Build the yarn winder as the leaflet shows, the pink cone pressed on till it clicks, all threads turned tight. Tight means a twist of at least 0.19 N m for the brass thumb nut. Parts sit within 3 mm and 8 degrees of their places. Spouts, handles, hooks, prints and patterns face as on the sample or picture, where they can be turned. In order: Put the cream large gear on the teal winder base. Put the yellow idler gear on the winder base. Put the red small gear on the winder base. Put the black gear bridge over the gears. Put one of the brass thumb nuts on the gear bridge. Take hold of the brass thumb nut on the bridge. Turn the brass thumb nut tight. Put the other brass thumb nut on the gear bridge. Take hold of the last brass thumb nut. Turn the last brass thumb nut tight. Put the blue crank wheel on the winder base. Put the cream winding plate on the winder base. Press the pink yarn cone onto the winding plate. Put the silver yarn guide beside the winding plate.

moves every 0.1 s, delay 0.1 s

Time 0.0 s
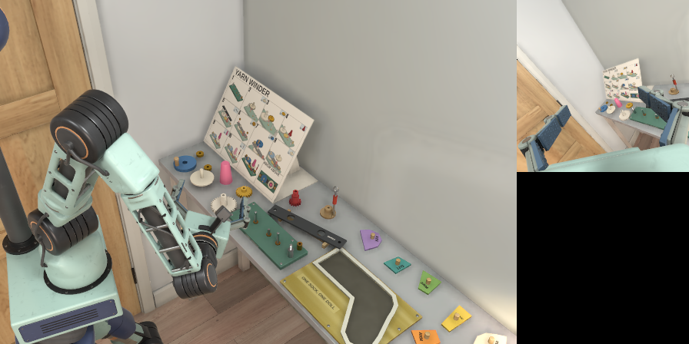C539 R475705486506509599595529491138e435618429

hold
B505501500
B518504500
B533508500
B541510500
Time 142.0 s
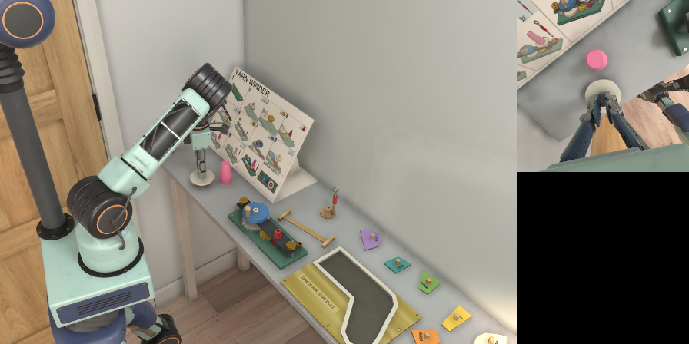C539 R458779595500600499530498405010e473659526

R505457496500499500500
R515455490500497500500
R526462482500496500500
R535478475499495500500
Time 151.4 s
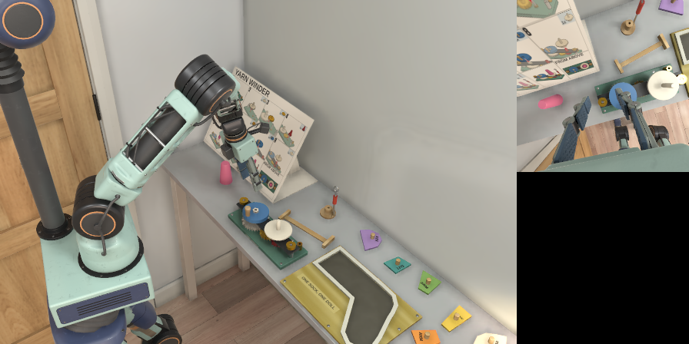C539 R496757560522597513557499418057e476631482

R474508545506498493500e489505539
R473508545506498493500e489509539
R474508544506498492500e488511538
R474508544506497492500
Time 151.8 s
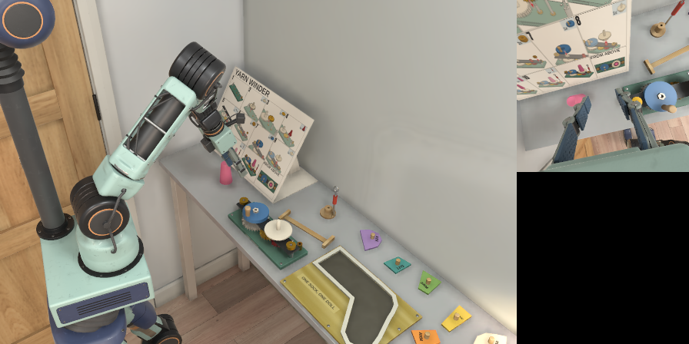C539 R484761580532592522560498420057e471633500

R477508538505498494500
R484508527505499496500
R491508516503499497500
R496505507
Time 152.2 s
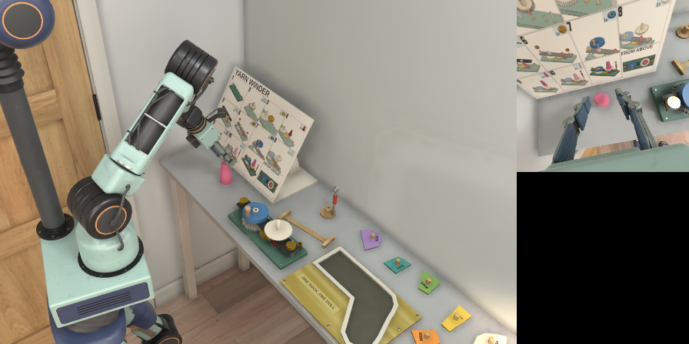C539 R476765595539587529562498422057e466639515

hold
hold
hold
R500506501
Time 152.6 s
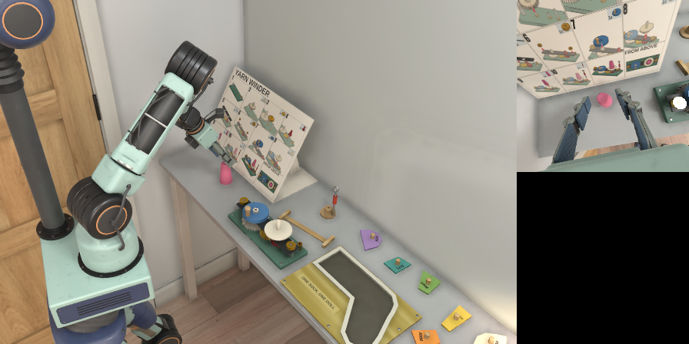C539 R476766596540587529562498422057e465641517

R500513502
R500520502
R500524502
R500522501
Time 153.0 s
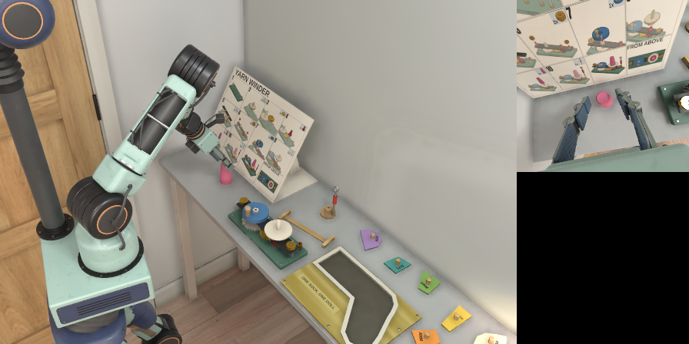C539 R475772596540587529562498422057e466644520

R500514500
R500506499
hold
hold
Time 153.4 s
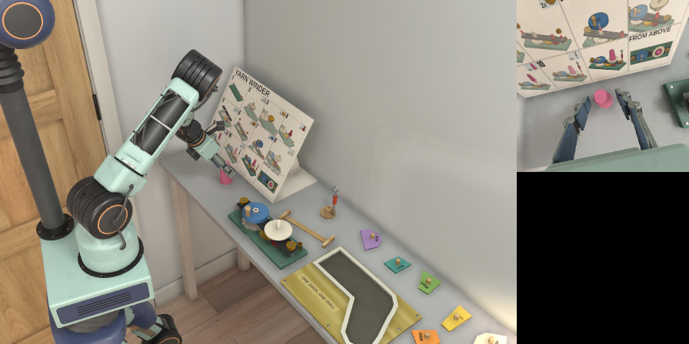C539 R475778596540587530562498422057e468649523

hold
R500500500500500501468
hold
hold
hold
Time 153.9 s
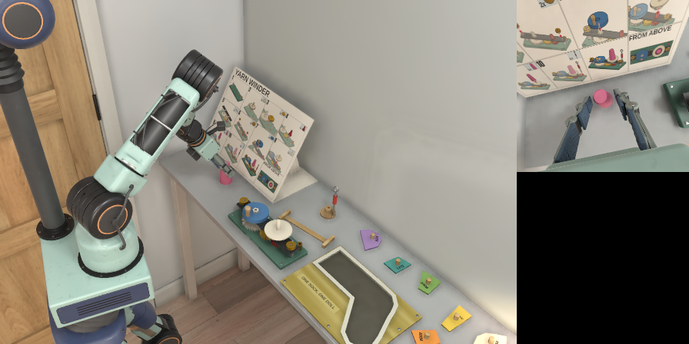C539 R476778596539587530562499422045e468649523

hold
hold
hold
hold
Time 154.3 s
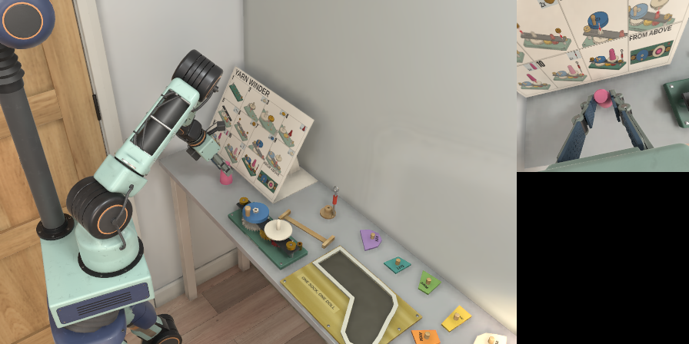C539 R475778596539587530562499422032e468649523

R500500500500500500504
hold
hold
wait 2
R501493499
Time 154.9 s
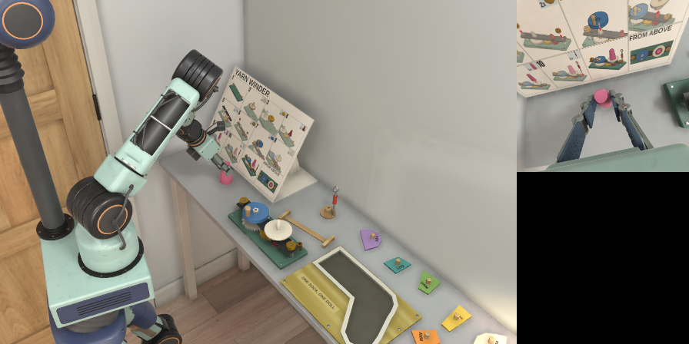C539 R475778596539587530562499422032e468649523

R502485496
R507477486
R514471476500501500500
R519473466e501472465
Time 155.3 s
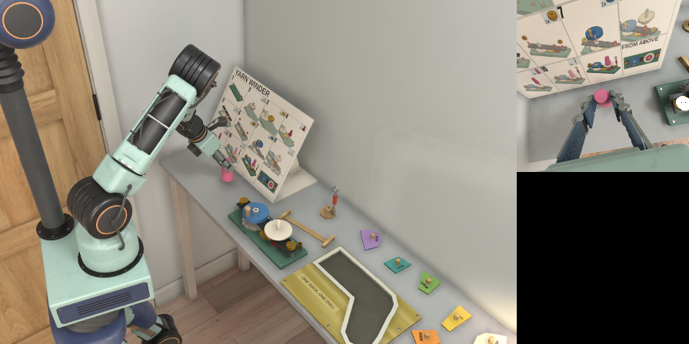C539 R478770592539587530562499422032e467643518

R522479460500502500500
R524484458500502500500
R523485457499502500500
R524485457499502500500
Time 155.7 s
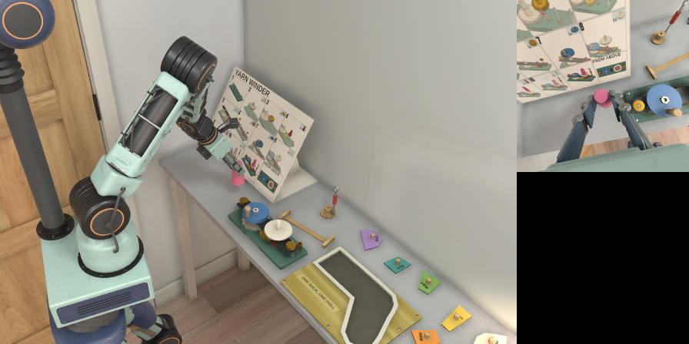C539 R487761574539587529560500420032e466631502

R524486457499502500500
R524486456500502500500
R525485456500502500500
R525485456499502500500
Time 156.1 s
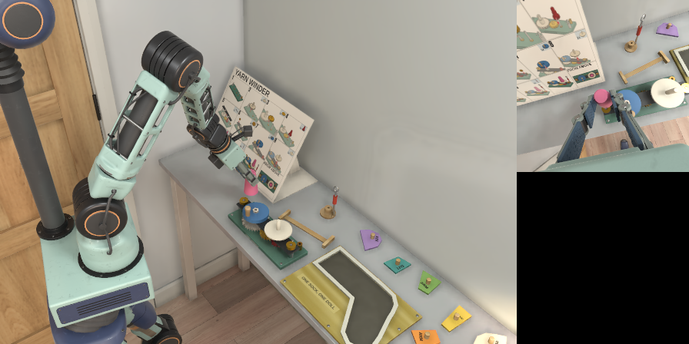C539 R497754555540587528558500419032e461621487

R524486456499502500500
R523486457500503500500
R524487457
R524492458499502500500
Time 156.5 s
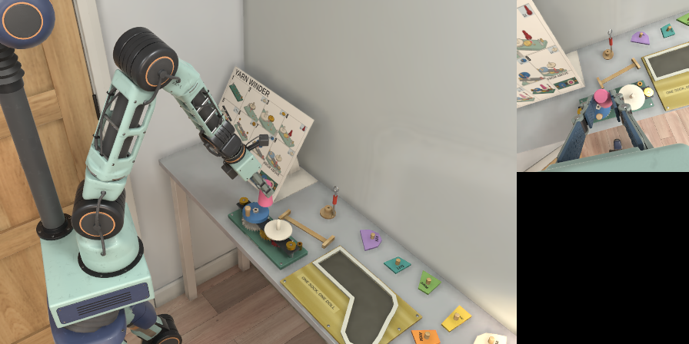C539 R507747535540587527555501417032e450614476

R521498462499502500500
R514505474
R507510487
R502508497
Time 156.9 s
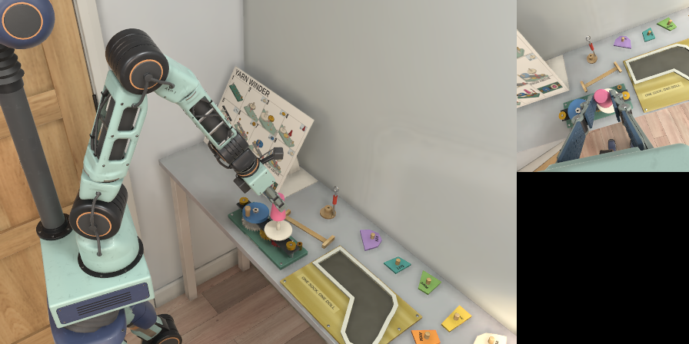C539 R514747521540588526554501416032e447613471

hold
hold
hold
R500504500
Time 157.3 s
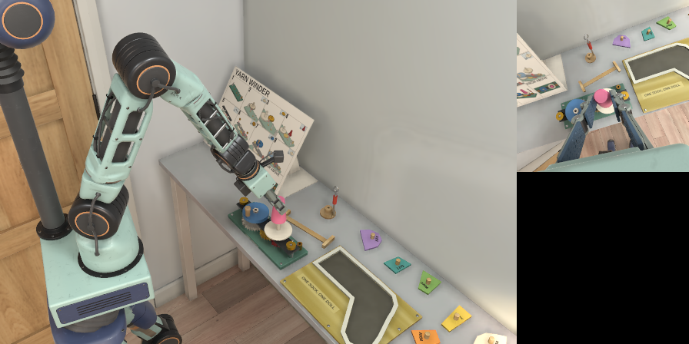C539 R514749521540588526554500416032e451614469

R500508500500500499500
R500511500
R500513500
R500516500
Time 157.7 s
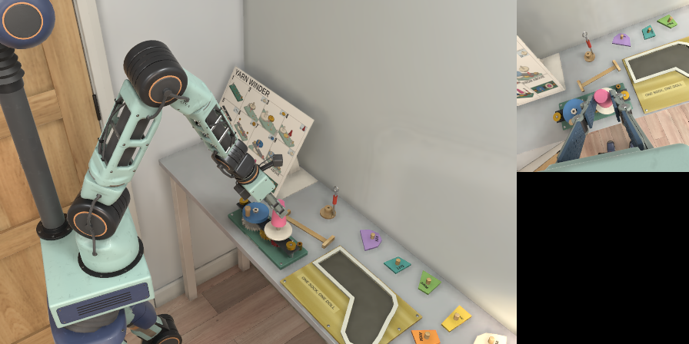C539 R514753521541587526554500416032e456616466

R501517500
R500513501
R500508501
hold
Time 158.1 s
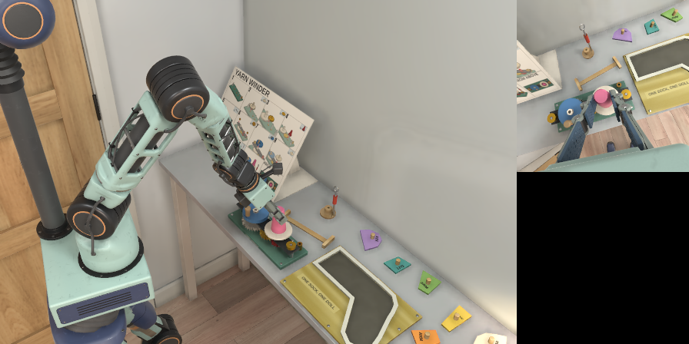C539 R514759521541588526554500416032e465622462

hold
R500507500
R500511500
R500515500
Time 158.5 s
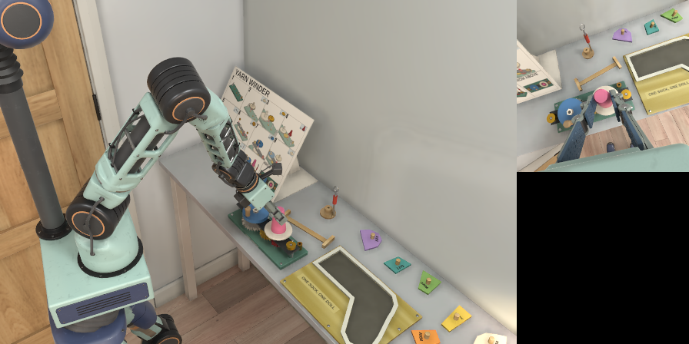C539 R514759521542587526554499416032e466622462

R500518500
R501518500
hold
hold
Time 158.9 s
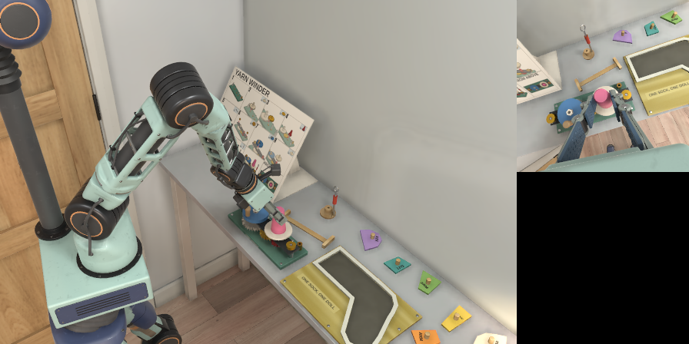C539 R514759521543586527554499416032e468624460

R500514500
R500510500
R500505500
R500502500499501502519
R500501500
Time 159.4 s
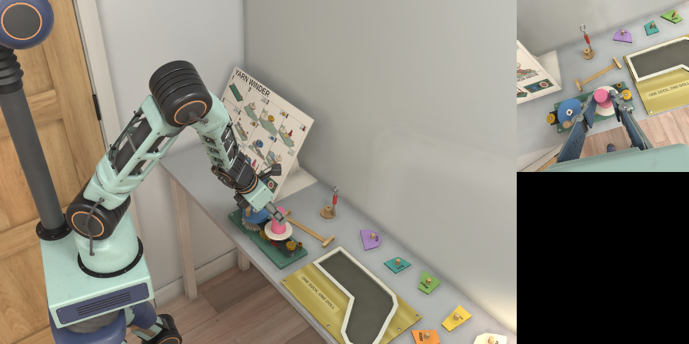C539 R514759521542587527554500416032e467623461

hold
hold
hold
hold
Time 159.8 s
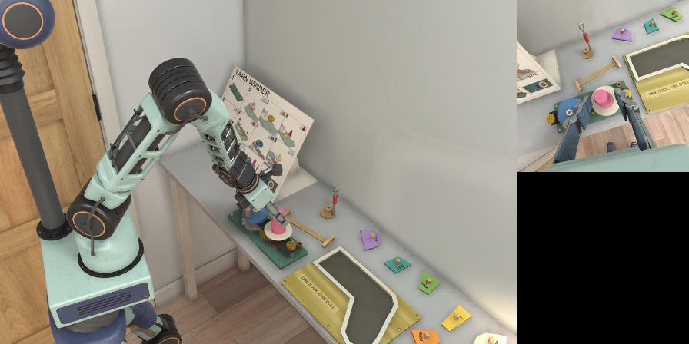C539 R514759521541587526553500415052e467623462

hold
hold
R500493499
R500485499500499500500
R499482499499494501500
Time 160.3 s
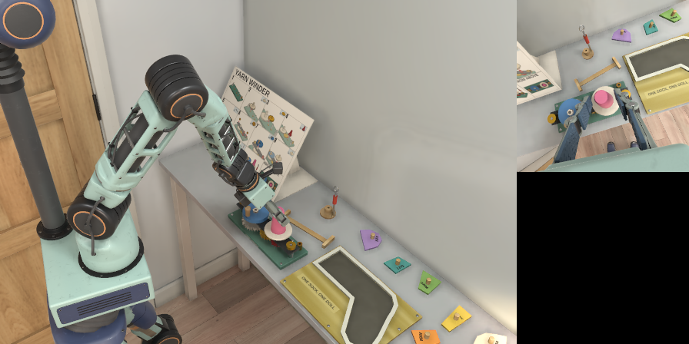C539 R514757521541587526553500415052e465621463

R500483500499489501500
R501483501499487501500
R501484501499482501478
R500486503498470502500
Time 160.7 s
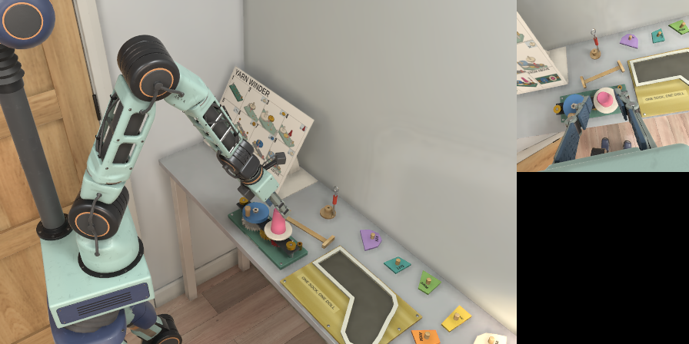C539 R514749521535588531567500426052e452615469

R499493500496462503500
R500497498495459502500
R499499499496459501500
R499500499496459501500
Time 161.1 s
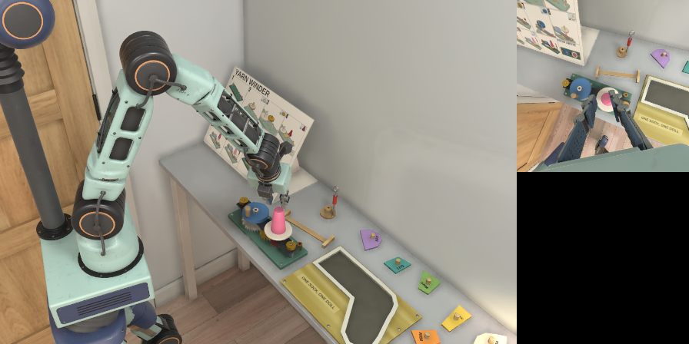C539 R514746521511591540597500474030e452614473

R500500500496459500500
R500500500496459499500
R500500501496458499500e524514503
R502501501496459498500
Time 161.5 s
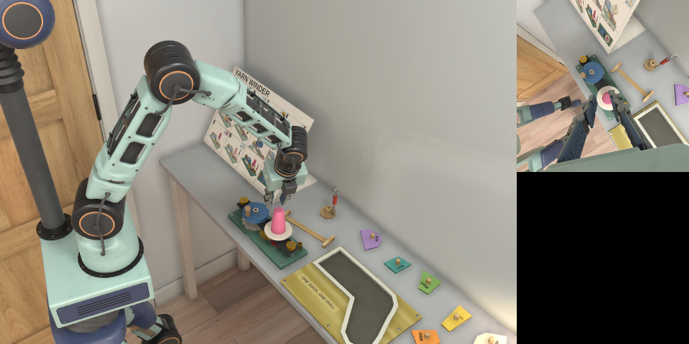C539 R514745521486593533593501537030e462620474

R505501502496459497500
R506501504497459497500
R507501506497458497500
R510501506498459496500
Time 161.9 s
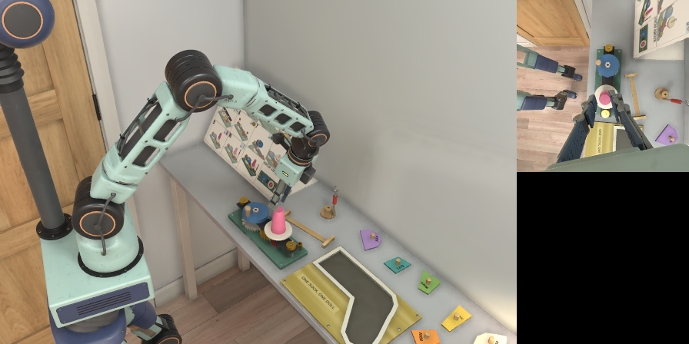C539 R516746521473595515553502585030e471626477

R511500508499459495500
R513500508500459495500
R514500509500459496500
R516501511501459496500
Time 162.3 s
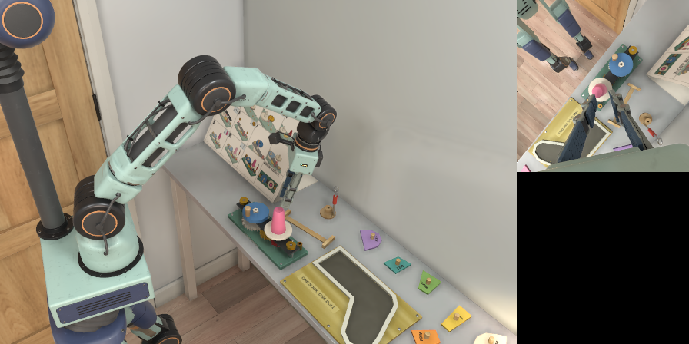C539 R522746524475597496492502600030e477632483

R519501513502459495500
R520500513502458495500e509511506
R521500514503459496500
R524500516504459497500
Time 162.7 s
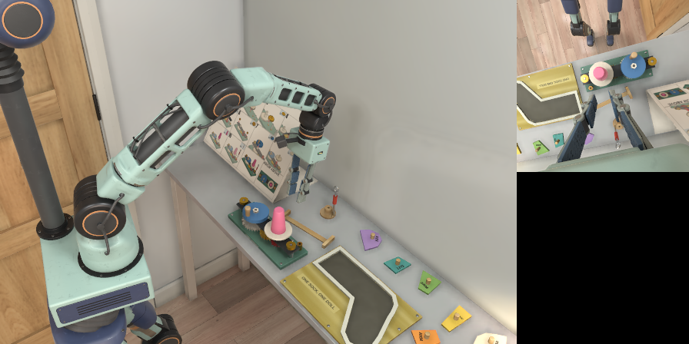C539 R530746530486598486434501575030e481637487

R525501517504459497500
R525501519504458498500
R526500519504459498500
R527500518505459499500
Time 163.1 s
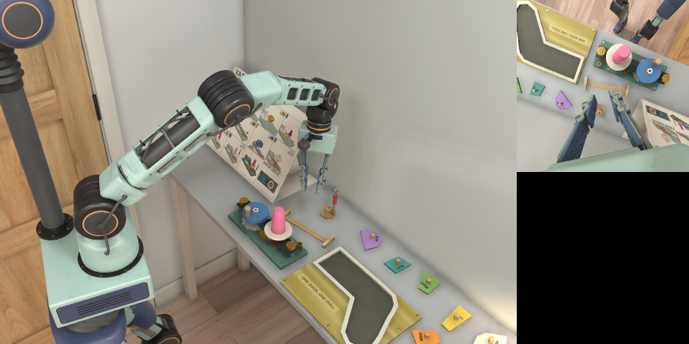C539 R542746538496599486402499521030e485644489

R527500519505458500500
R527502519505458500500
R526505519504459500500
R525508518504460501500
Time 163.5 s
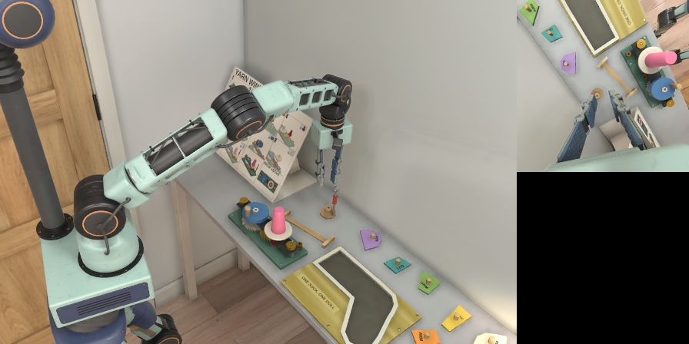C539 R553747546500600493409498459030e491653491

R520511515503468502500
R513514509502479501500
R506512505501489500500
R502506501
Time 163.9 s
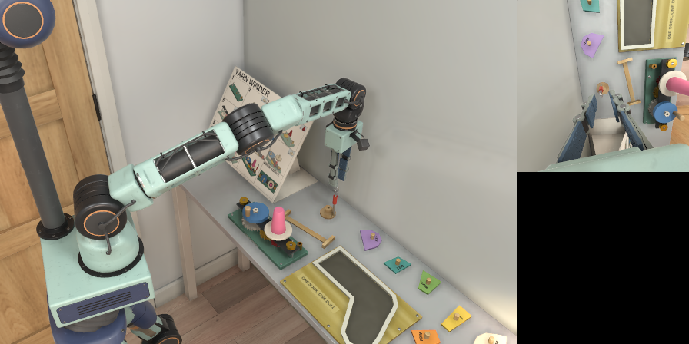C539 R561752552499600497433497426030e496667496

hold
hold
hold
R500500501500498500500
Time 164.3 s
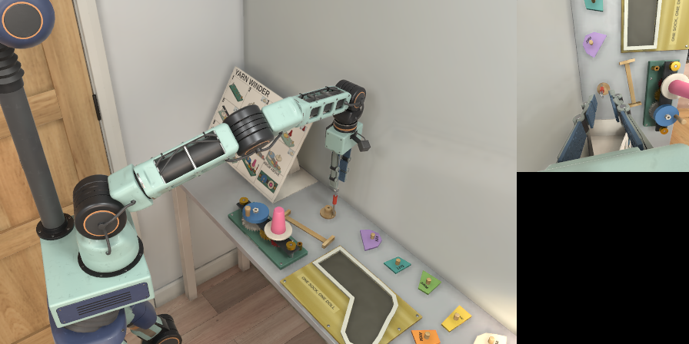C539 R561753552499600497434497425030e496668497

R500501502500496500500
R500503503500492500500
R500506503500490499500
R500513503500491499500
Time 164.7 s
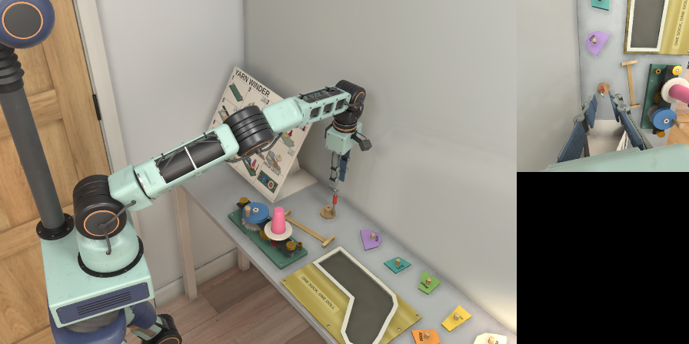C539 R561754553499600497441497419030e496669497

R499519502500494500500
R500518501
R500513500
R500506500
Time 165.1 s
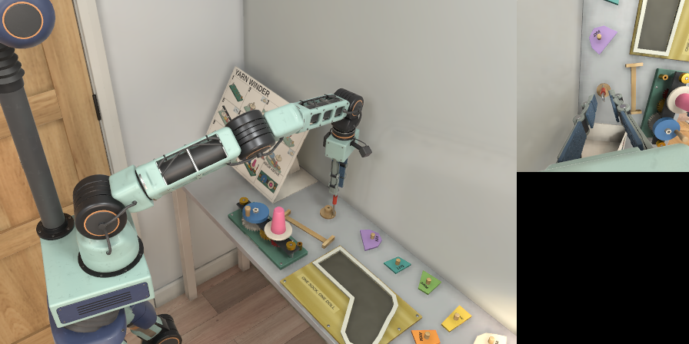C539 R561761553500600497448497415030e497672498

hold
hold
R500500500500500500470
hold
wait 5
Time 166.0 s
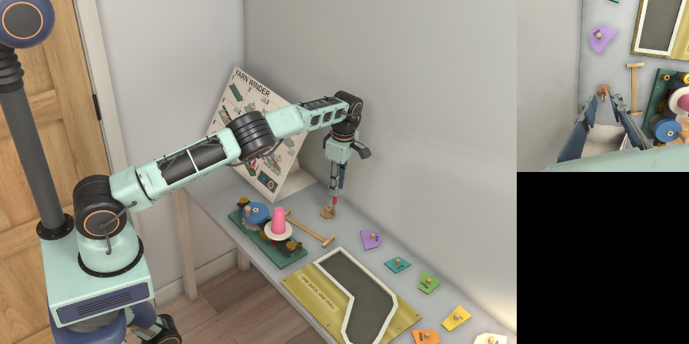C539 R561762553500600497448497415026e497673498

hold
hold
hold
hold
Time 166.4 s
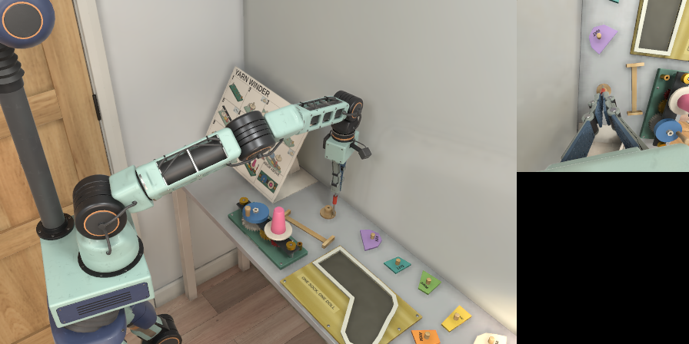C539 R561762553500600497448497415003e497673498

hold
hold
hold
R500493500
R500485499
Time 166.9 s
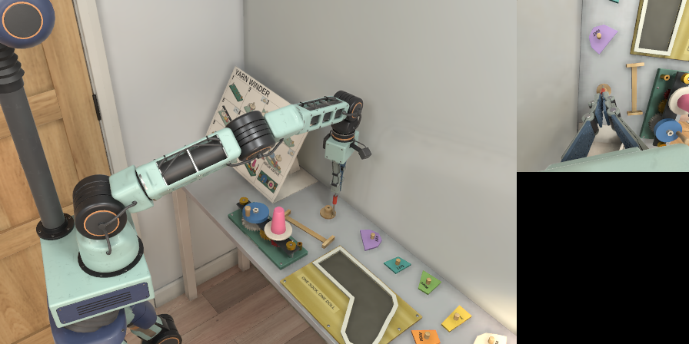C539 R561762553500600497448497415003e497673498

R497474496500501500500e498486491
R493467491500502500500
R485470479500506500500
R475481469500510501500
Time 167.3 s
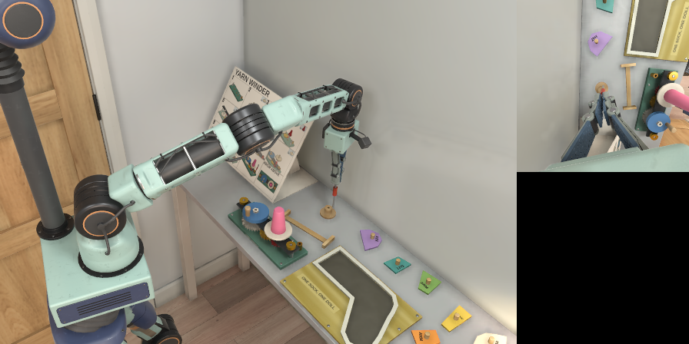C539 R559750550500600497445498416003e496666494

R471489462500511501500
R470492460500512501500
R470494461500512501500
R470495461500512501500
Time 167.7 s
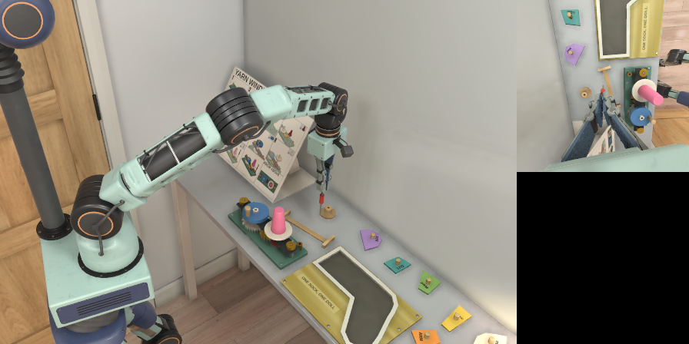C539 R546745533500600498431498428003e490646477

R472496463500511501500
R474497466500510501500
R482500476499507501500
R490503486499505501500
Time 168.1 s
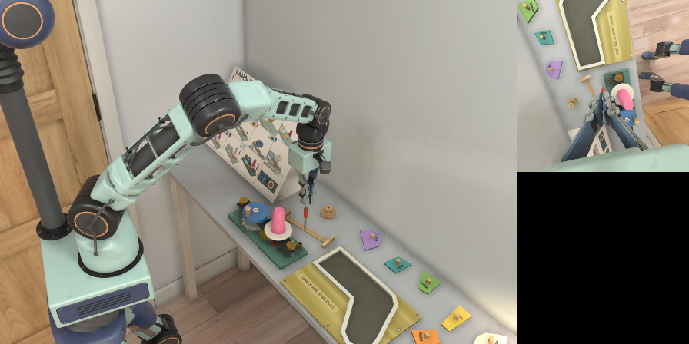C539 R534743518500600498420499440003e479633466

R495503495
hold
R500500500
hold
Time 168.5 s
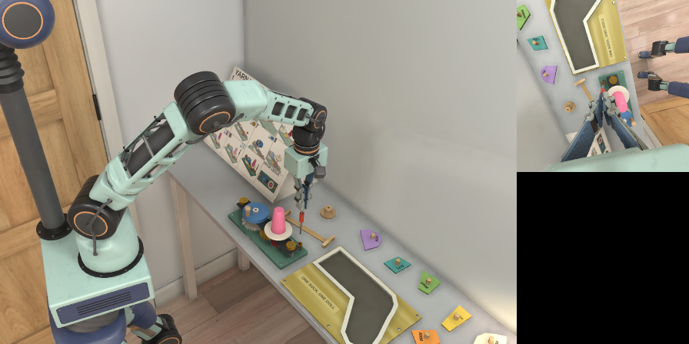C539 R531744516499600497418498442003e477631464

R501501500
R501505500
R500511500
R500517500501500501500e509509497
R500519500e510510497
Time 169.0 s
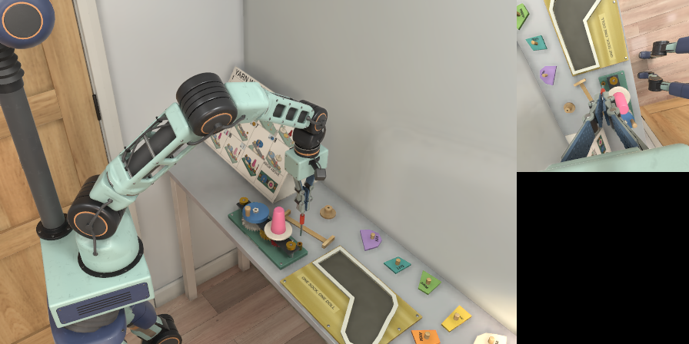C539 R532747516499600497418498442003e478632465

R500517500
R500512501
R500509500
R500506500
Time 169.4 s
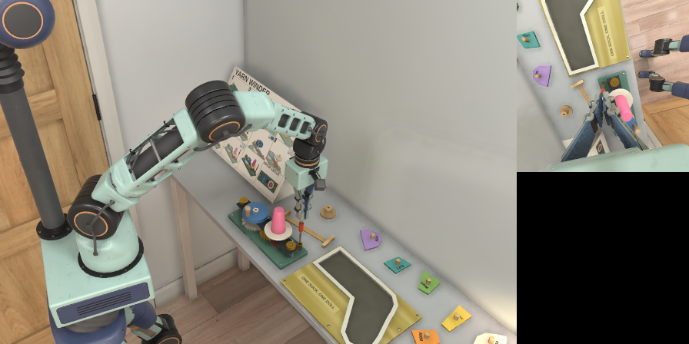C539 R532754516498600498419498442003e482635464

R500503500
hold
hold
R500504500
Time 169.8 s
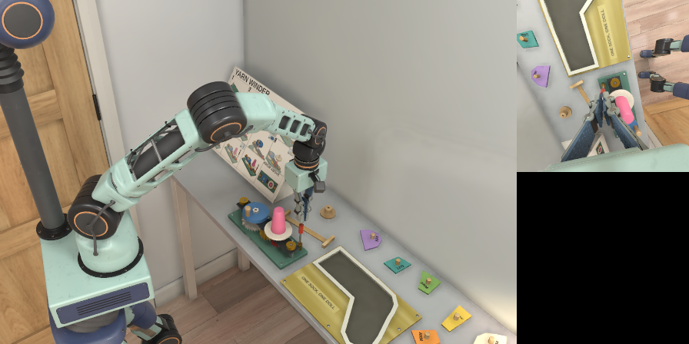C539 R532756516498600498419498442003e482636465

R500507500
R500509500
R500511500
R500511500
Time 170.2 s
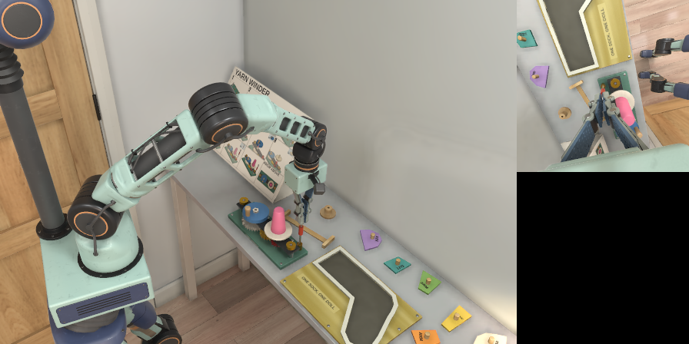C539 R532757516498600498419498442003e483637465

R500511500
hold
hold
R500504500
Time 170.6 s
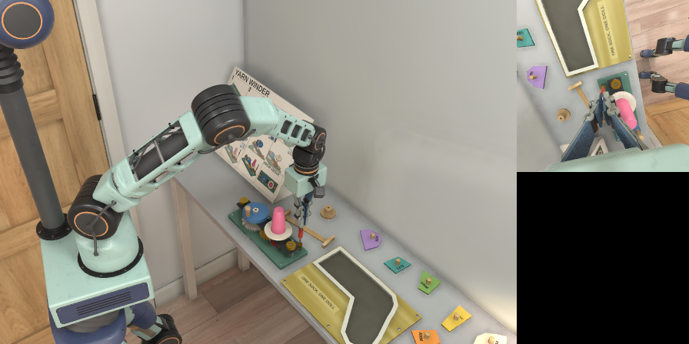C539 R532760516498600498419498442003e484638465

hold
hold
R500502500
R500501500501500500516
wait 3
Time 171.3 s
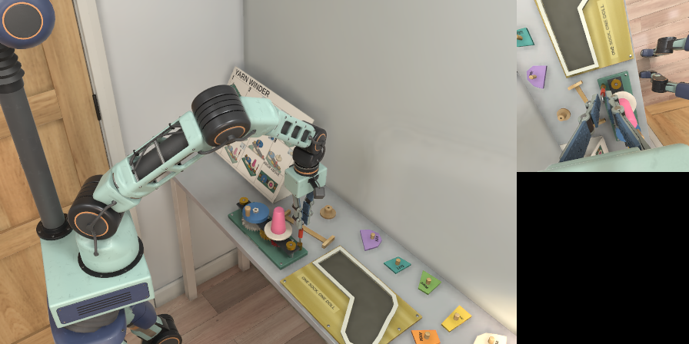C539 R532760516498600499419498442021e484638465

hold
hold
R500494500
R500487500
R500476500
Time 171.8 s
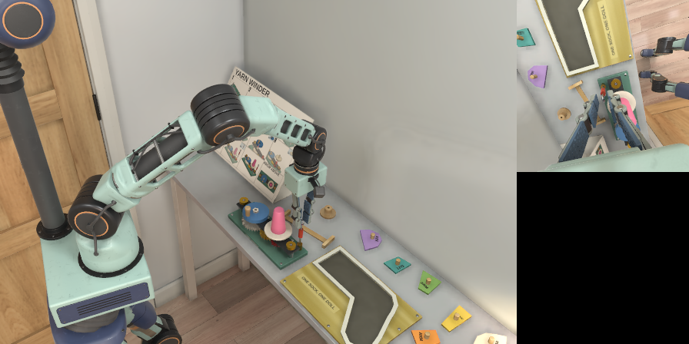C539 R532758516498600499419498442022e484637465

R500467500
R498460498
R495458496
R488464491
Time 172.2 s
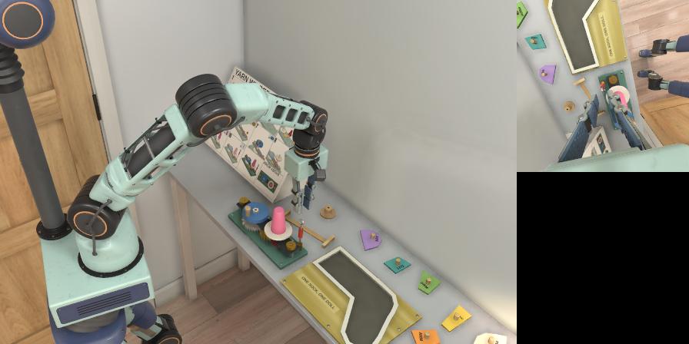C539 R531743515499600499418498442022e478631463

R481475487
R483485488
R489492491
R495498496
